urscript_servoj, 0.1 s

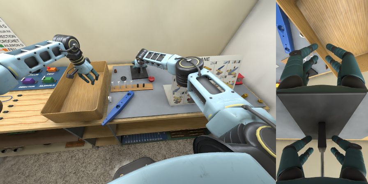R joints 84 22 -106 42 -110 42 138, 762 -277 86, 63 -14 -77, 22 98 0, 49, tips 19 -33 131, 19 32 131, -19 32 131, -19 -32 131. L joints 103 12 -111 54 -68 76 83, 617 79 175, 9 -9 -99, 71 70 0, 19, tips 19 18 131, 19 -18 131, -19 -18 131, -19 18 131. Torso joints 729. Base. Head -21 50. Camera 127 -28 574, 59 -22 -77, -35 -94 0
servoj([1.4727, 0.3879, -1.8425, 0.7259, -1.9136, 0.7382, 2.4031]) # right
rq_move(142) # right
set_thumb([0.019, -0.033, 0.131]) # right
set_index([0.019, 0.032, 0.131]) # right
set_middle([-0.019, 0.032, 0.131]) # right
set_ring([-0.019, -0.032, 0.131]) # right
servoj([1.7977, 0.2065, -1.9304, 0.9348, -1.1874, 1.3324, 1.4434]) # left
rq_move(211) # left
set_thumb([0.019, 0.018, 0.131]) # left
set_index([0.019, -0.018, 0.131]) # left
set_middle([-0.019, -0.018, 0.131]) # left
set_ring([-0.019, 0.018, 0.131]) # left
set_torso([0.729])
set_base([0.000, 0.000, 0.0000])
set_head([-0.3612, 0.8799])

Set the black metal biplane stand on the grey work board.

rq_move(195) # right
set_thumb([0.019, -0.021, 0.131]) # right
set_index([0.019, 0.020, 0.131]) # right
set_middle([-0.019, 0.020, 0.131]) # right
set_ring([-0.019, -0.020, 0.131]) # right
set_middle([-0.019, -0.018, 0.132]) # left
set_ring([-0.019, 0.018, 0.132]) # left
set_base([0.000, 0.000, 0.0001])
